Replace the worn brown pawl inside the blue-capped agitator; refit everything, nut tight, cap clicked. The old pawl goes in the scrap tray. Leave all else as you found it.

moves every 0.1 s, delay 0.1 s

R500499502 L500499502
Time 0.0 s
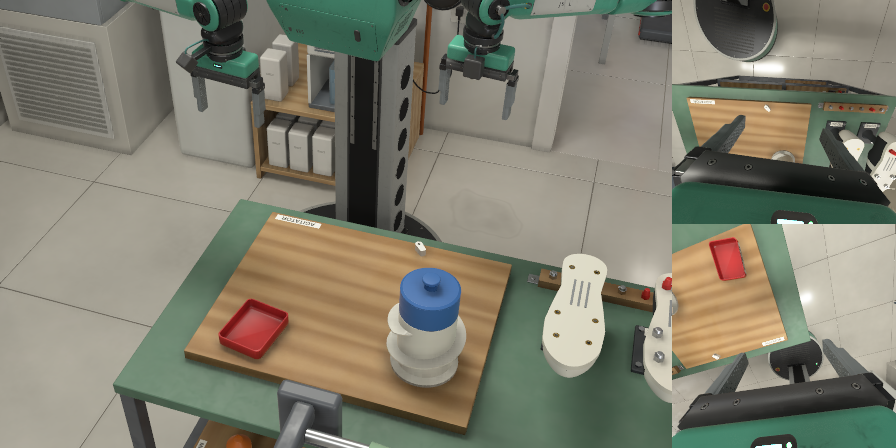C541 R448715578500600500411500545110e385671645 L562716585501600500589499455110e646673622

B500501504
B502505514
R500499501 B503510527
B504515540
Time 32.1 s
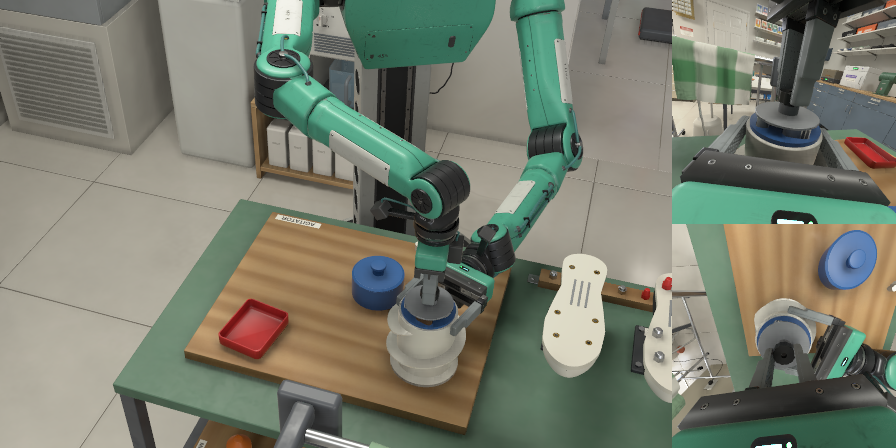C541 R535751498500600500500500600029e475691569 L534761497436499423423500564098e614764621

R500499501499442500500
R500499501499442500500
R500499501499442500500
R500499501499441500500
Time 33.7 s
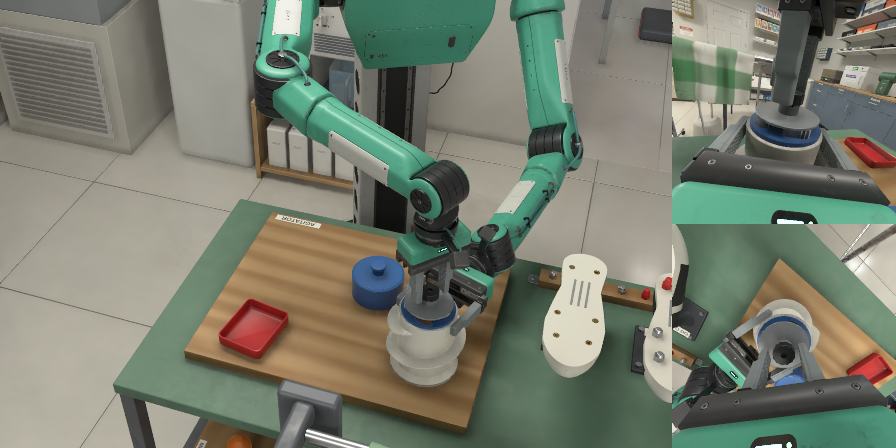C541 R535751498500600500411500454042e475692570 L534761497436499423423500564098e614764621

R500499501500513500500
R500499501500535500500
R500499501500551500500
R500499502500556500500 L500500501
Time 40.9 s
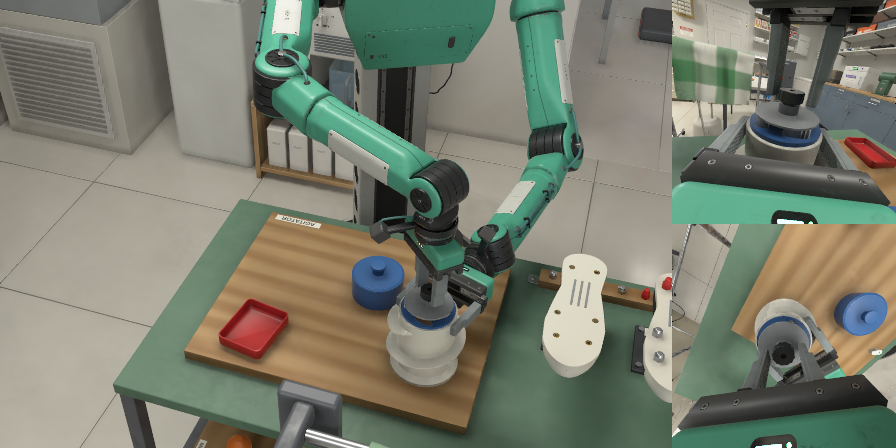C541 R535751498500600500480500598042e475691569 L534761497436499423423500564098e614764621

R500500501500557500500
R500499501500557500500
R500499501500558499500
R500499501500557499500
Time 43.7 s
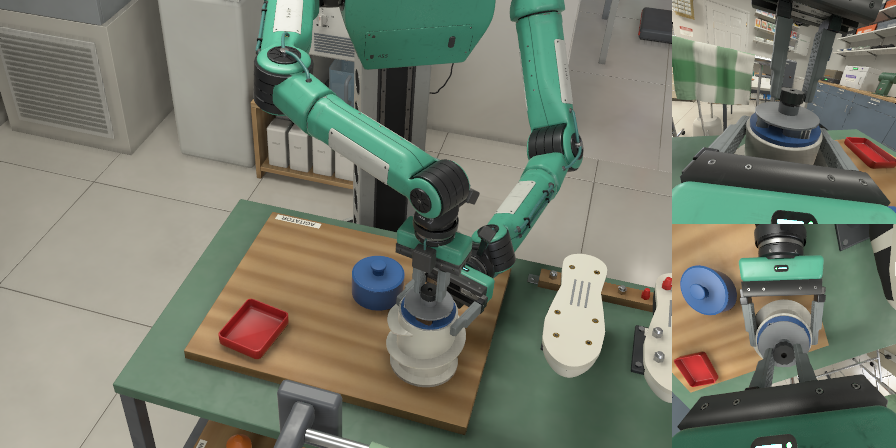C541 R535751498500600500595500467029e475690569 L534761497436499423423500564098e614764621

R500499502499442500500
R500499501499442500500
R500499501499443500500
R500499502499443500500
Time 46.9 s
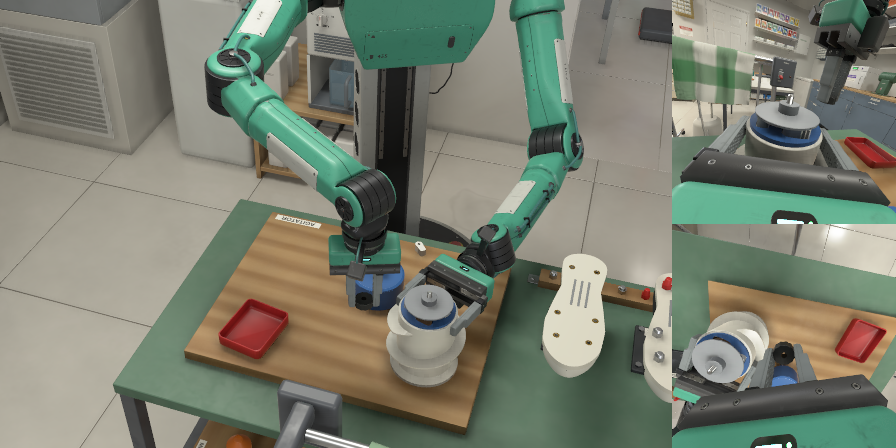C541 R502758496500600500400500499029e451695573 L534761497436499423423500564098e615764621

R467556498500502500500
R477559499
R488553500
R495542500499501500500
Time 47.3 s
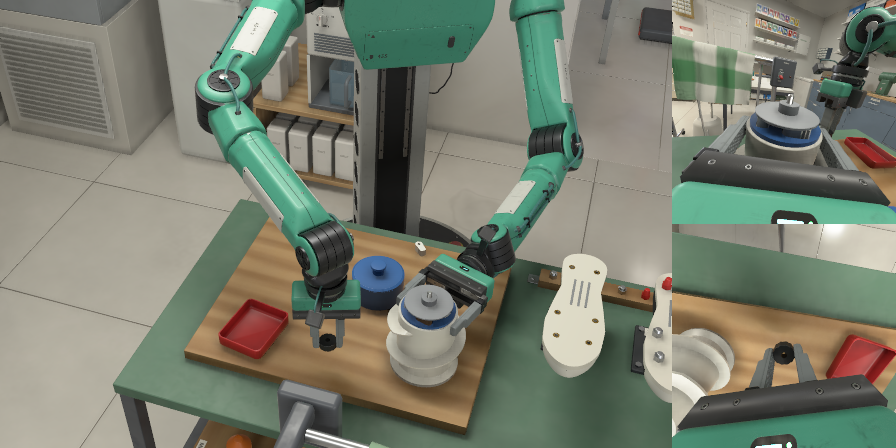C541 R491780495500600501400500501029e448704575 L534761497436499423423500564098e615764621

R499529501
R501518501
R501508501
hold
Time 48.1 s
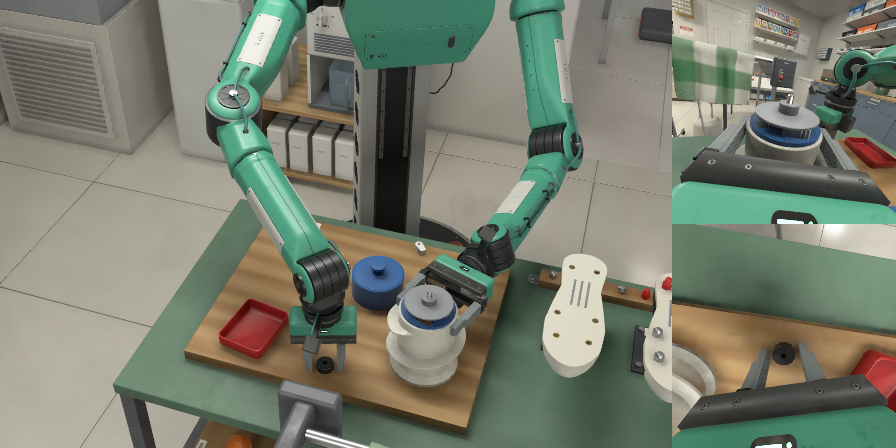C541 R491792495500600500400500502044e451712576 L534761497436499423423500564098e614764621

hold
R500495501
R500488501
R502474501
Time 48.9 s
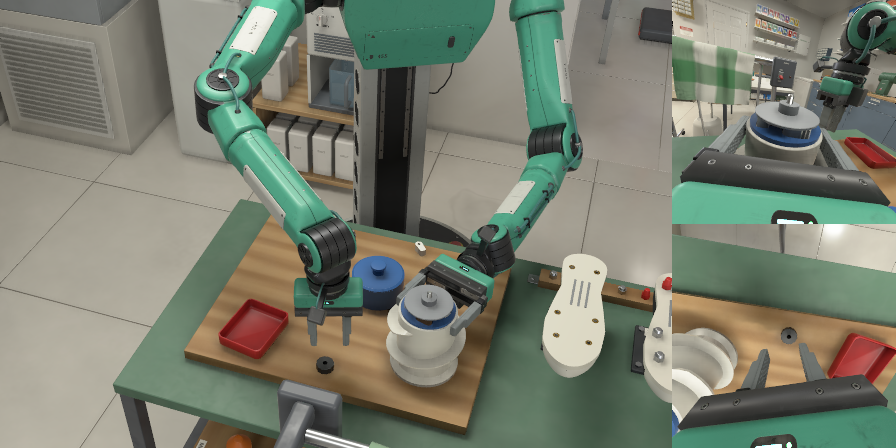C541 R496769495501600499400501502044e448700575 L534761497436499423423500564098e614764621

R543447505e527475490
R550452506
R553455507
R552462506
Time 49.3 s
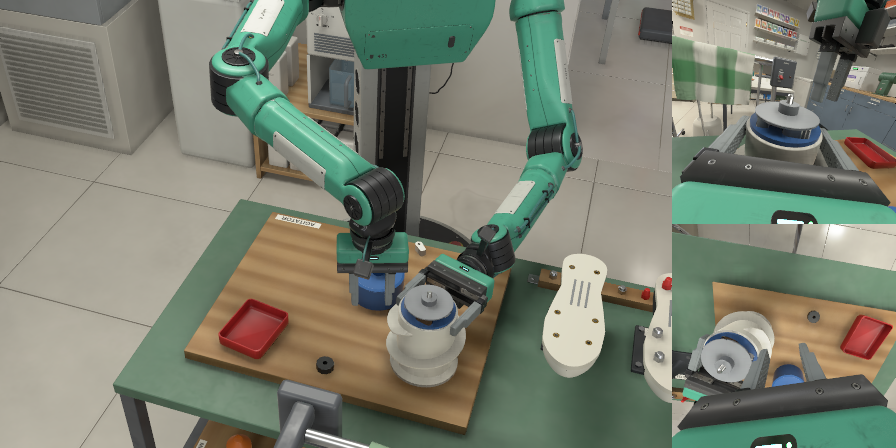C541 R516748497500600500400500502044e460689571 L534761497436499423423500564098e614764621

R549474506
R540494505
R526515504
R512527502
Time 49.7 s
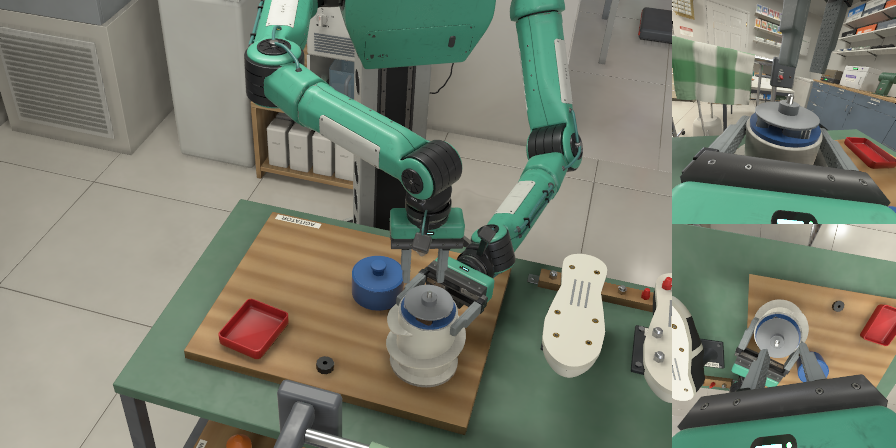C541 R533743498500600500400500502044e471686570 L534761497436499423423500564098e614764621

R504523501500500500500
R500517501
R500513502
R500509502
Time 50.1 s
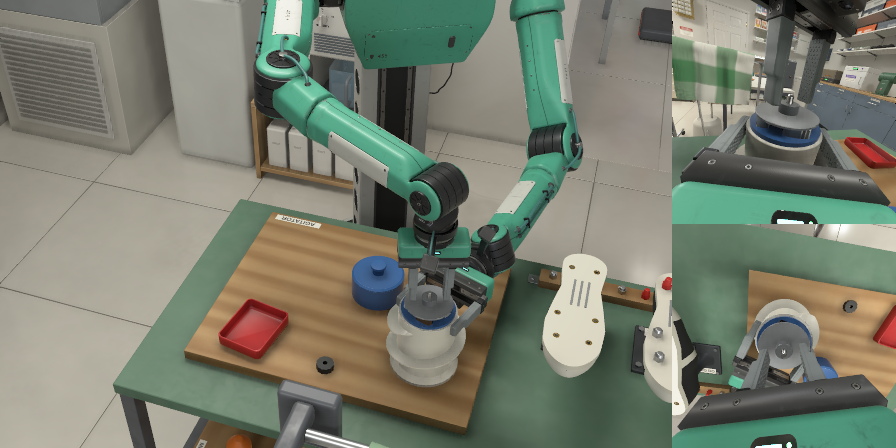C541 R535753498500600500400500502044e475692570 L534761497436499423423500564098e614764621

R500504501
R500500501
hold
hold
hold
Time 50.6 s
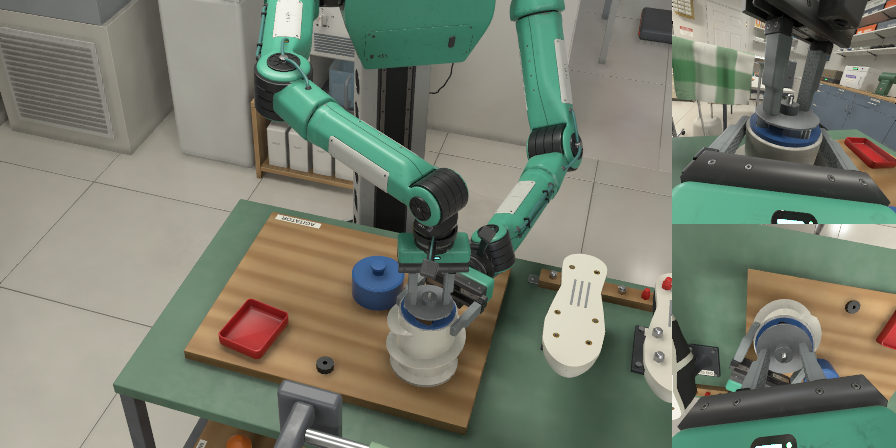C541 R535755498500600500400500502044e475693570 L534761497436499423423500564098e614764621

R500499501500500500460
R500499501500500500460
R500499502500500500460
R500499502500500500475
R500496501
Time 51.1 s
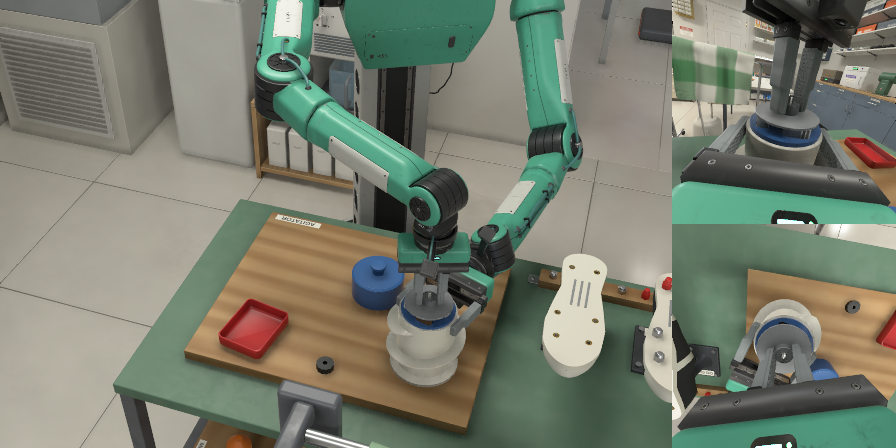C541 R535755498500600500400500502024e475693570 L534761497436499423423500564098e614764621

R500483501
R498469502
R491470507
R481478512
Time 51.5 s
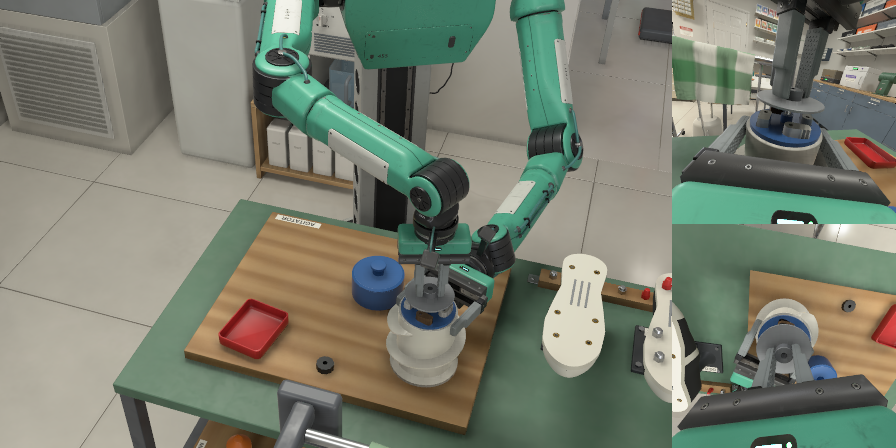C541 R534748498500600500400500502024e474690569 L534761497436499423423500564098e614764621

R466490519
R456499526
R451508529
R451515529
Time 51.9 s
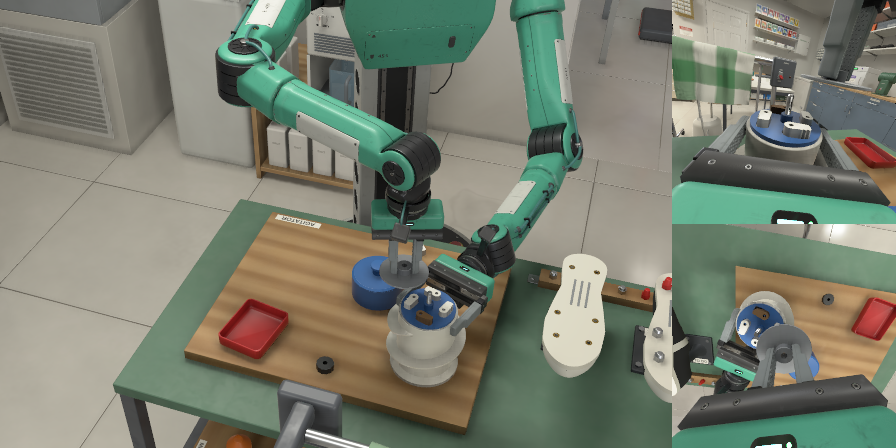C541 R522743506500600499400500502024e456687572 L534761497436499423423500564098e614764621

R457527526
R464539522
R473548516
R481552512
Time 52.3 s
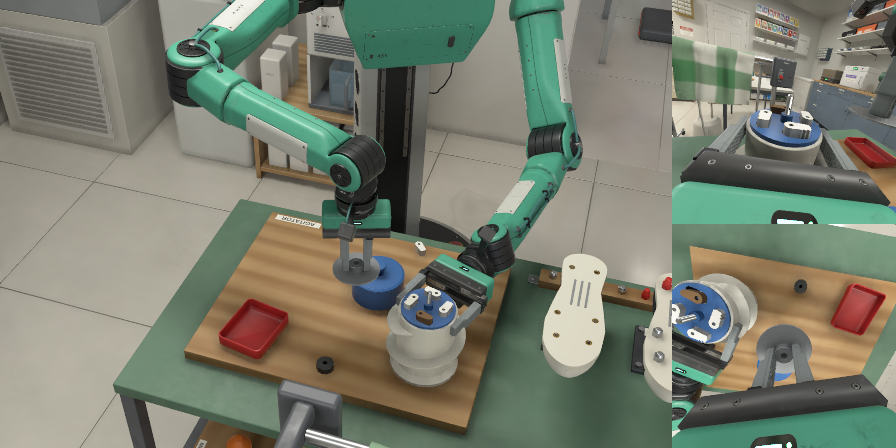C541 R501757518500600500400500502024e432695581 L534761497436499423423500564098e614764621

R489555509e496522504
R493555505
R497546503
R499537502
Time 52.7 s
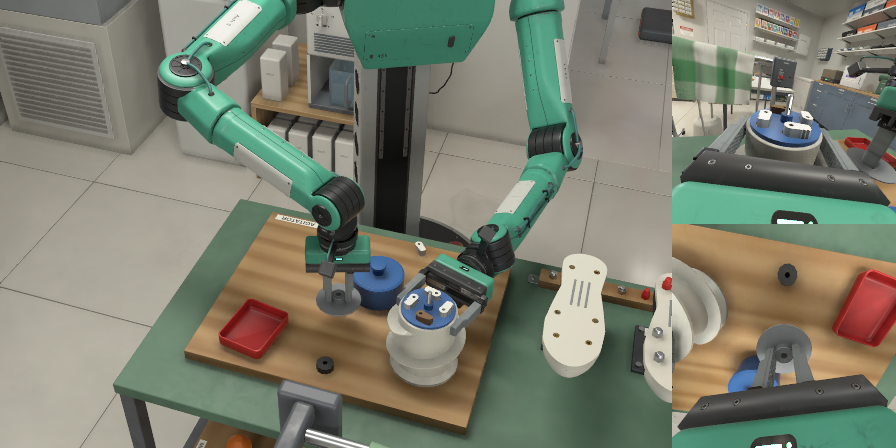C541 R496781520500600500400500502024e431704582 L534761497436499423423500564098e614764621

R500525501
R500517501
R500508501
R501502501
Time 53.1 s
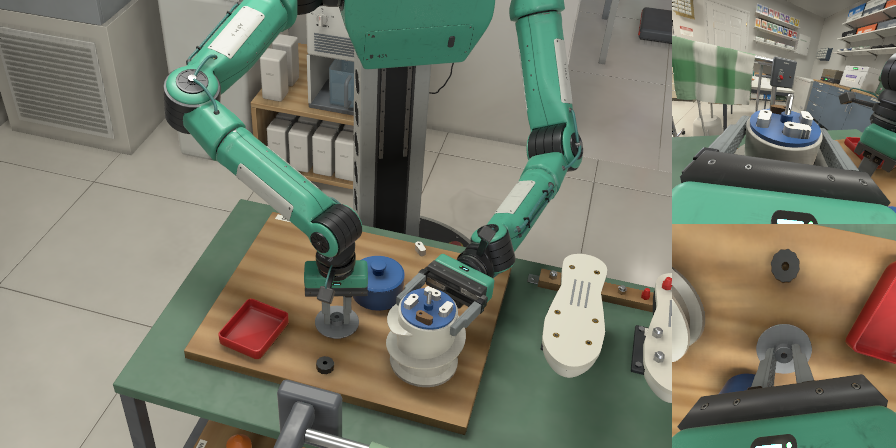C541 R496791521500600500400500502024e432708583 L534761497436499423423500564098e614764621

hold
hold
R501501501500500500516
hold
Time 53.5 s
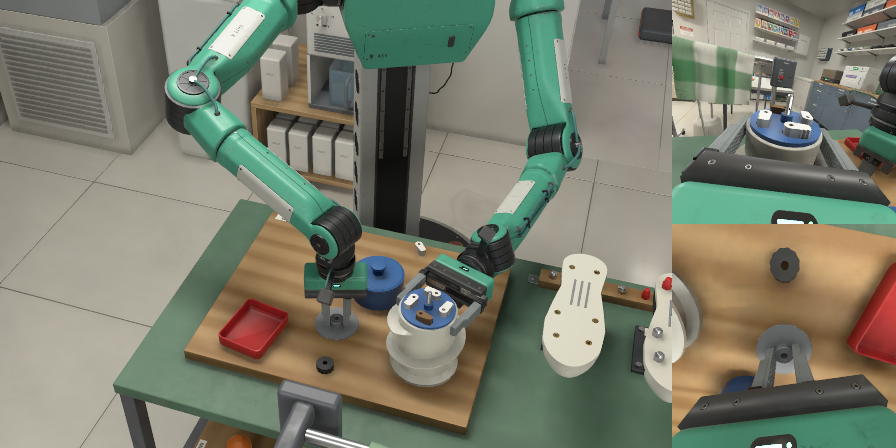C541 R496791521500600500400500502025e433708582 L534761497436499423423500564098e614764621

hold
hold
R501495501
R501489501
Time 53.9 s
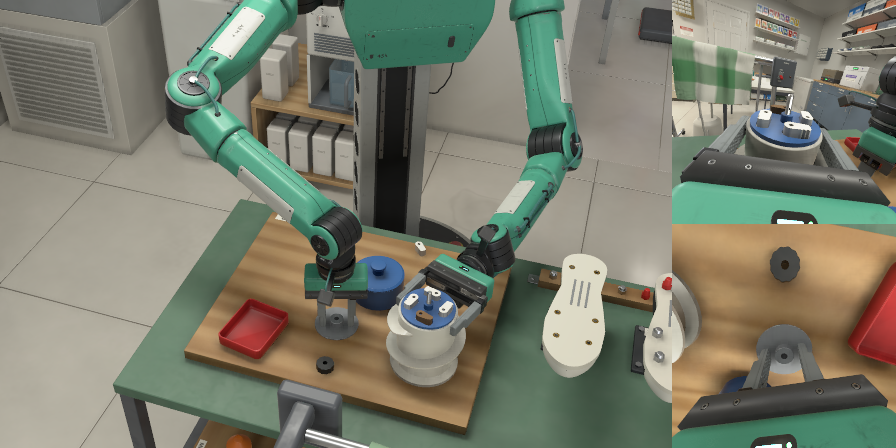C541 R496791521500600500400500502040e433708582 L534761497436499423423500564098e614764621

R501477500500505500500
R502465500500515500500
R506455497500528500500
R510449493500540500500
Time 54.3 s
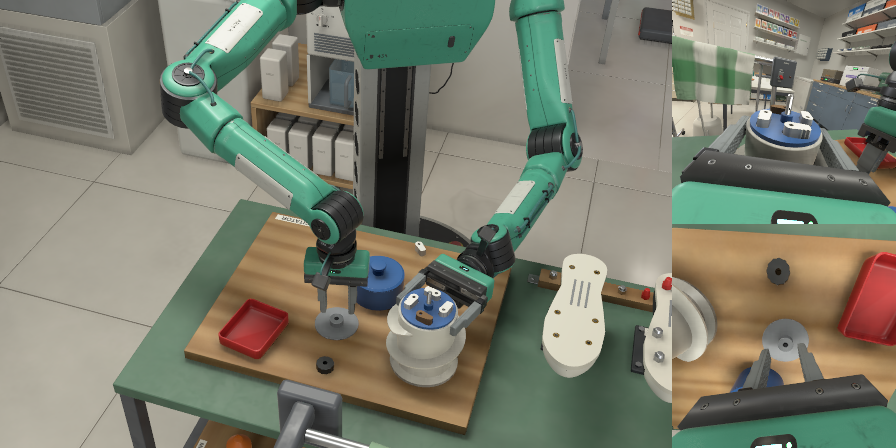C541 R497778520500600500403500524040e431702582 L534761497436499423423500564098e614764621

R517449487500548500500
R524452482501551500500e528481485
R532459477501551500500e539482482
R537466472500550500500
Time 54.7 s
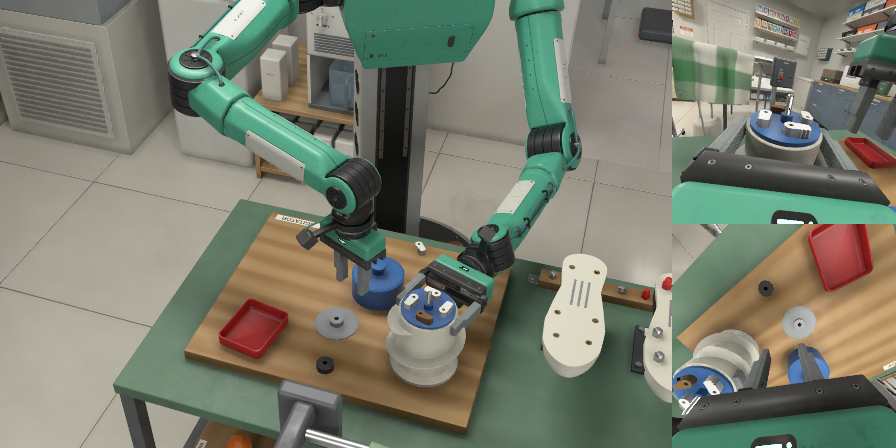C541 R507757512500600500445500583040e441694577 L534761497436499423423500564098e614764621

R540473470500550500500
R541477469500551500500
R540482470500551500500
R538486471499550501500
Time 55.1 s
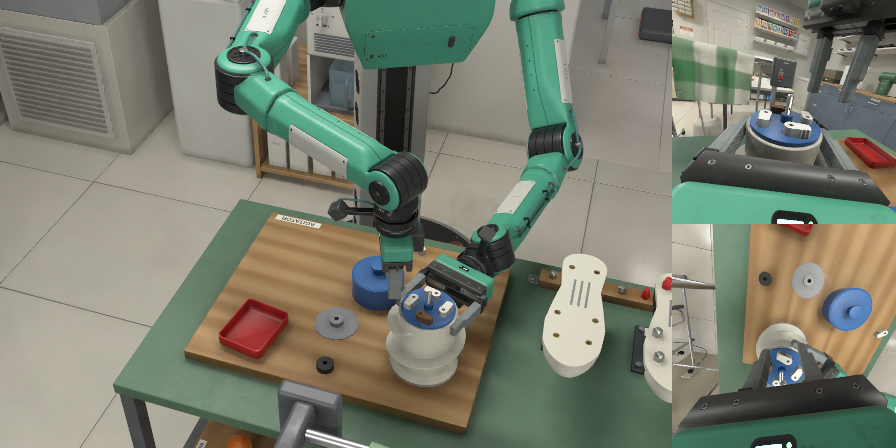C541 R522748500501600501508499600040e458691571 L534761497436499423423500564098e614764621

R531493477499544501500
R520504486499534500500
R508508493499521500500
R502505497499509500500
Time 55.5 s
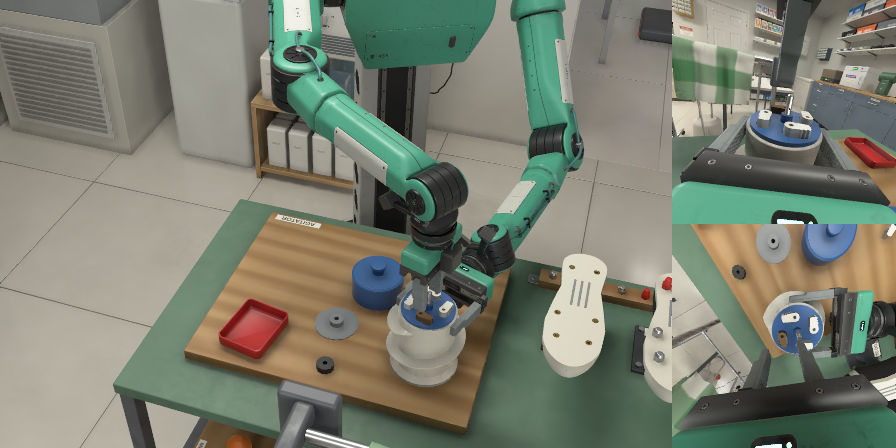C541 R533748490500600501564500577040e484690570 L534761497436499423423500564098e614764621

R500500500
hold
hold
hold
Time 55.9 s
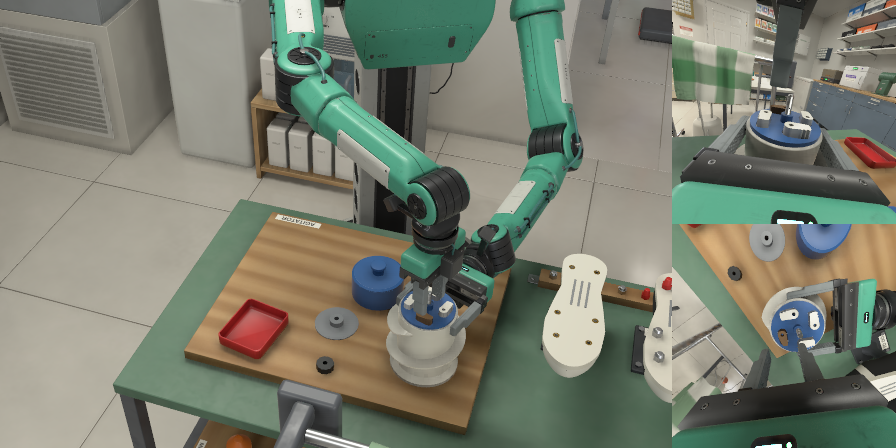C541 R533748490500600500565500576040e484690570 L534761497436499423423500564098e614764621

R500499502500500500480
hold
hold
hold
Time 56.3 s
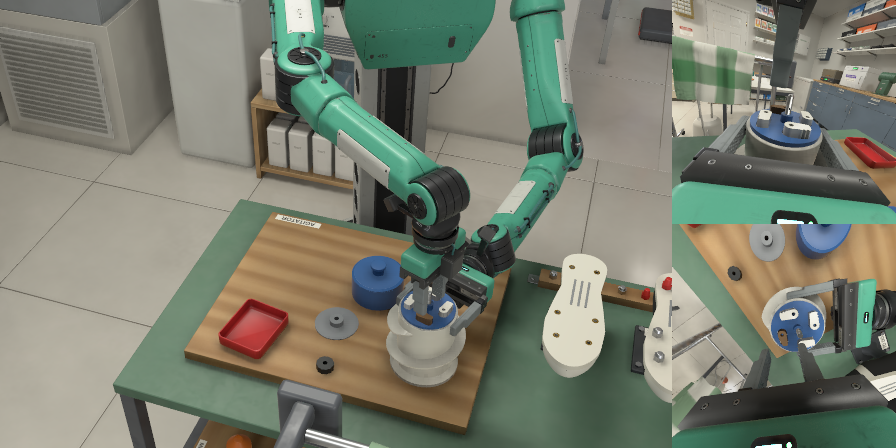C541 R533748490500600500565500576040e484690570 L534761497436499423423500564098e614764621

hold
hold
hold
hold
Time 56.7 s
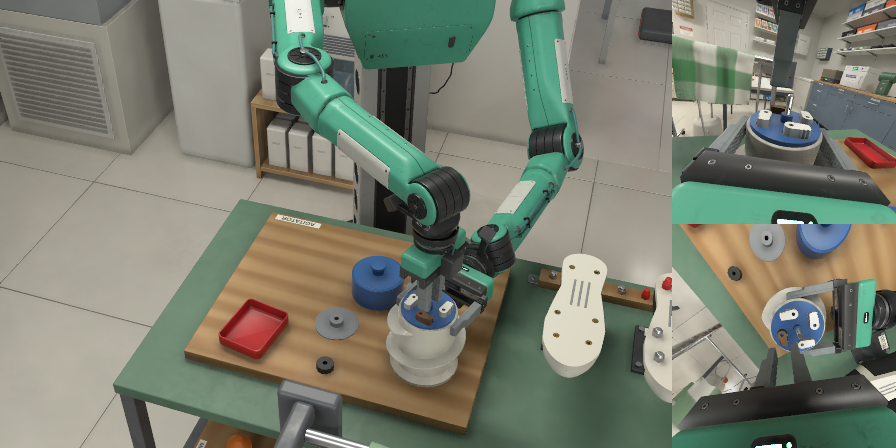C541 R533748490500600500565500576020e484690570 L534761497436499423423500564098e614764621

R499505501
R499514501
R500521502500501500500
R500522502
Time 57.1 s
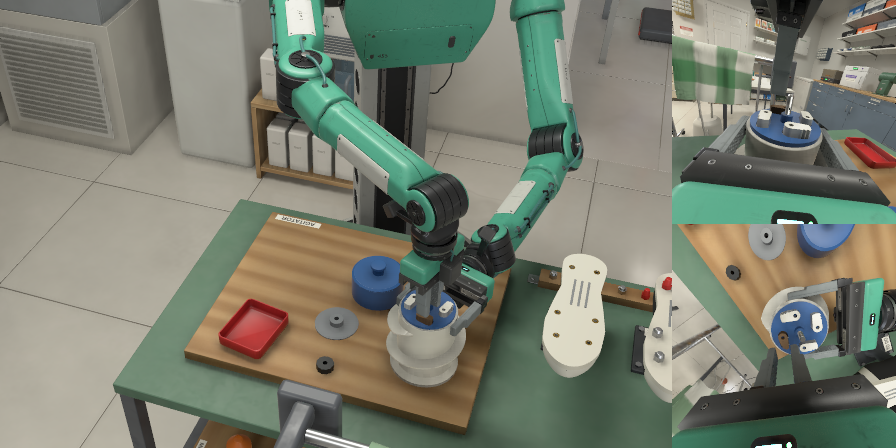C541 R533754490500600500566500575020e485693570 L534761497436499423423500564098e614764621

R500517502
R499507502
hold
hold
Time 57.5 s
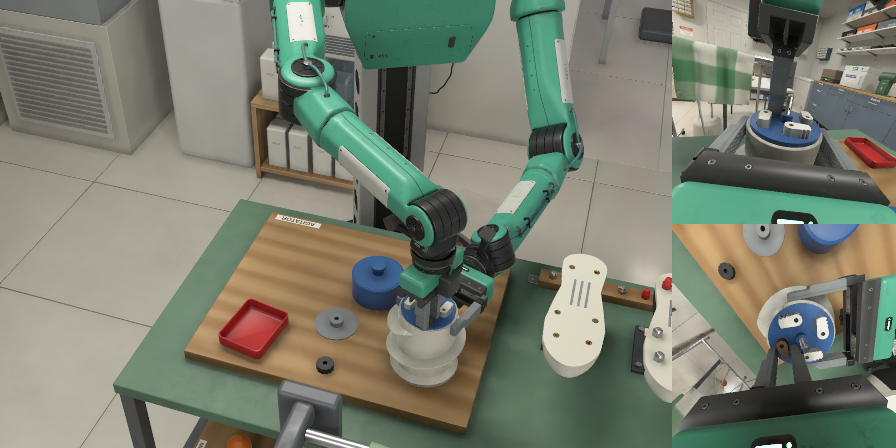C541 R533758490500600500566500575020e485696570 L534761497436499423423500564098e614764621

hold
hold
hold
R500499502
hold
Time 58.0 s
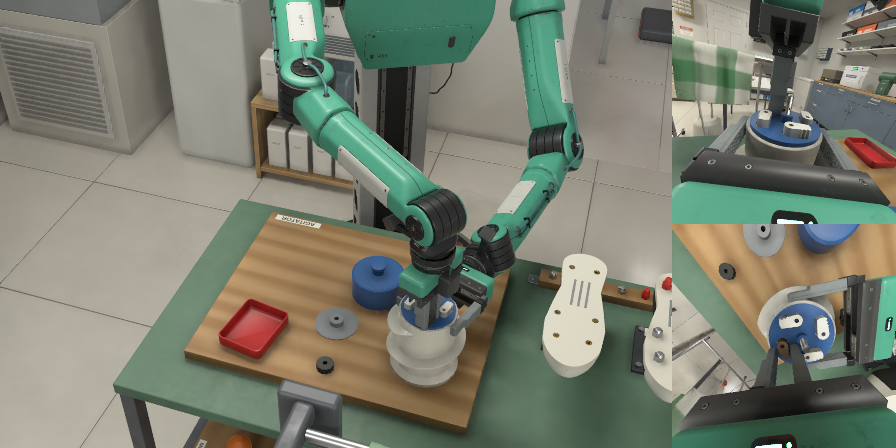C541 R533758490500600500566500575020e485695570 L534761497436499423423500564098e614764621

hold
R500499502500500500480
hold
hold
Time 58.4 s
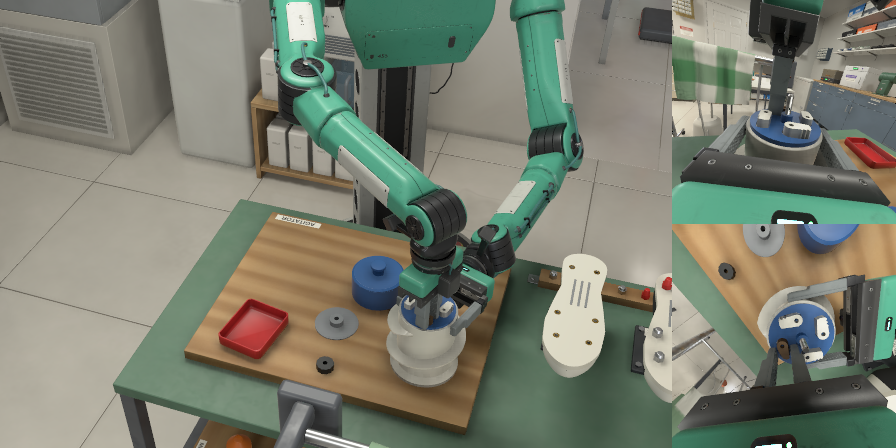C541 R533758490500600500566500575013e485695570 L534761497436499423423500564098e614764621

hold
R500493502
R500483502
R496473503
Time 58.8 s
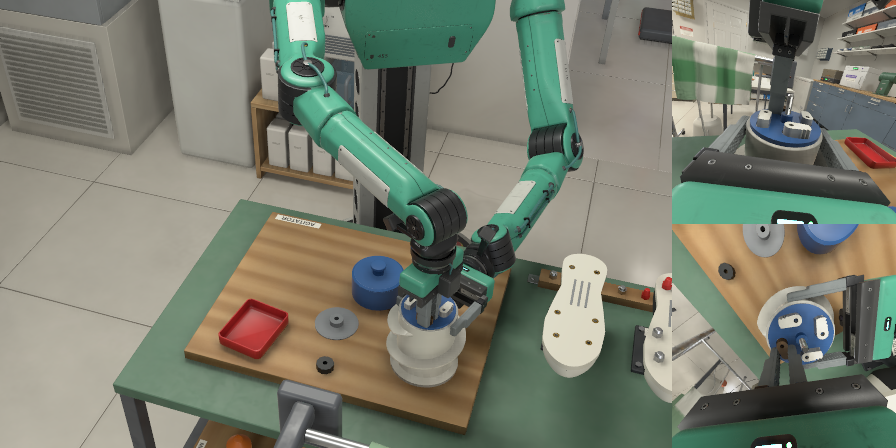C541 R533756490500600500566500575013e485694570 L534761497436499423423500564098e614764621

R491467505500501500500
R479472508500503500500
R464487513500505500500
R452505517500506500500
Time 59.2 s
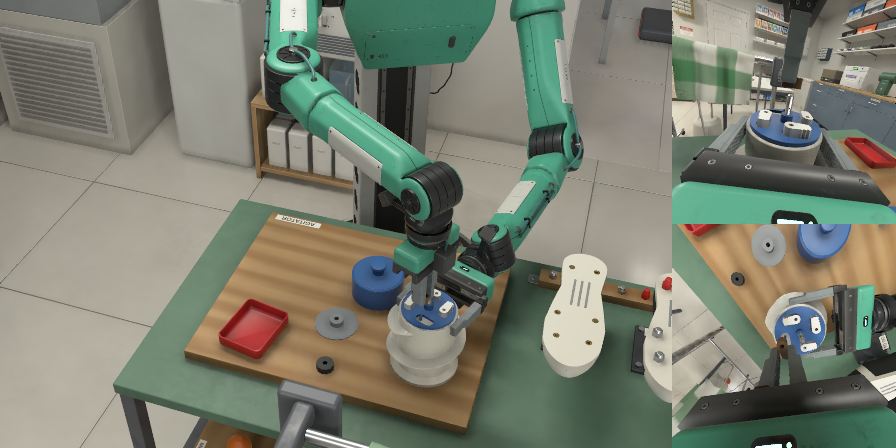C541 R527745492500600499568501573013e471689570 L534761497436499423423500564098e614764621

R446519519501506500500
R445528520501505500500
R445530520501505500500
R445530520500506500500
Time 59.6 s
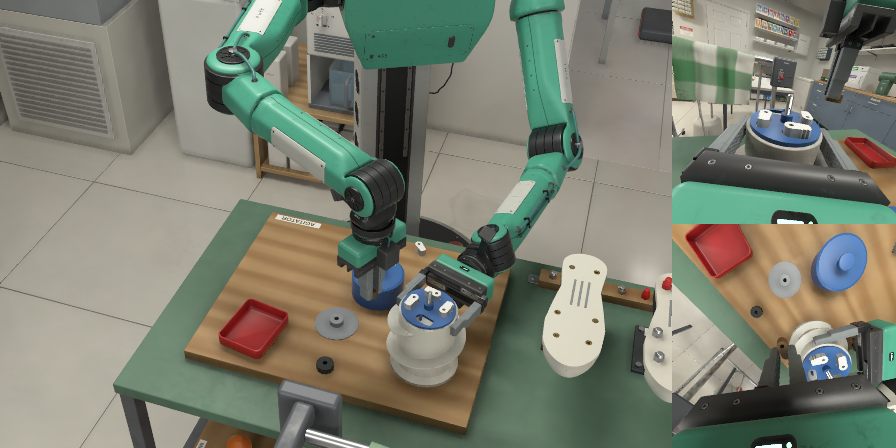C541 R504754500500600500574500567013e445693575 L534761497436499423423500564098e614764621

R446530520500506500500
R446530520501506500500
R446529519500506500500
R446529519500506500500
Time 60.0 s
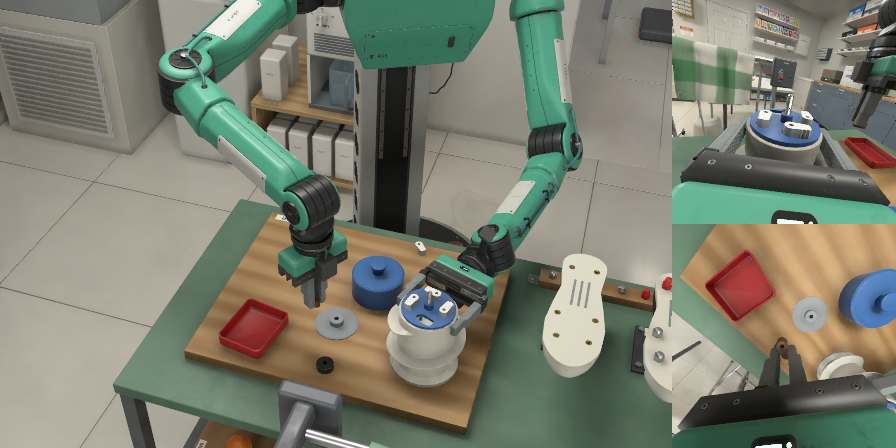C541 R481767509500600500580500560013e425699585 L534761497436499423423500564098e614764621

R449528518500505500500e470507521
R458523515500504500500
R470516512500503500500
R482509507500502500500
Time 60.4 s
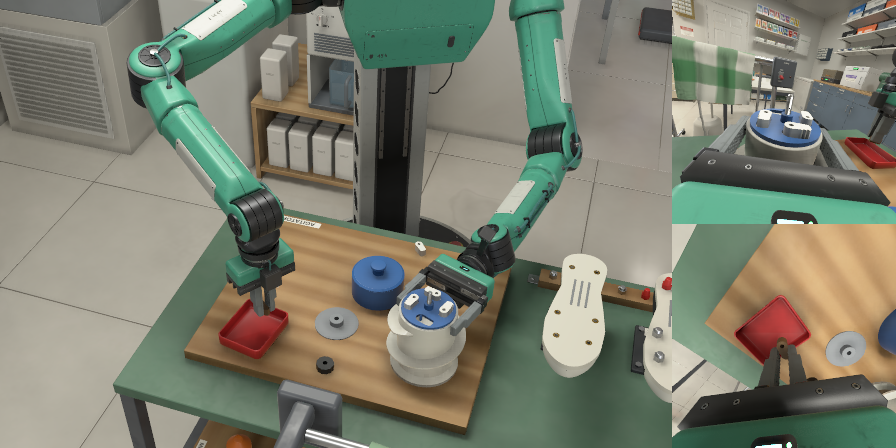C541 R460779516500600500584500555013e413701595 L534761497436499423423500564098e614764621

R493503503
hold
hold
hold
